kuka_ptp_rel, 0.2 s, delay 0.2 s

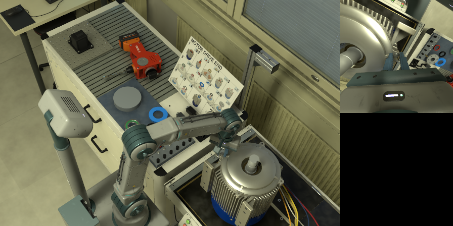R joints 3 4 -12 104 0 73 137, 453 -101 352, 0 -1 -100, -46 89 0, 18. Torso joints 597. Base. Camera -273 -620 1798, 38 45 -81, 78 -63 2

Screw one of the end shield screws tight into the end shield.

PTP_REL {A1 0.85, A2 -0.14, A3 0.80, A4 0.00, A5 -0.01, A6 0.10, A7 -24.18}
GRIP(23.7)
